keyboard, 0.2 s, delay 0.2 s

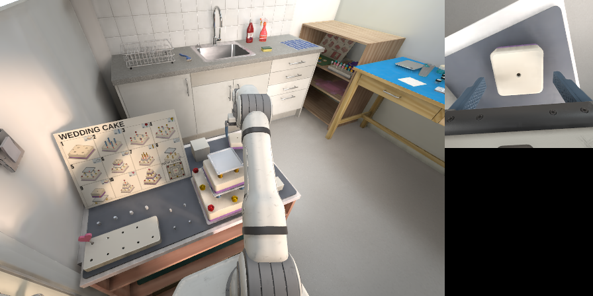R 84 663 810, 0 100 0, 100 0 9, 110. Base. Camera 744, 0 69 72, 100 0 0

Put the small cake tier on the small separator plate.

> a1 f12
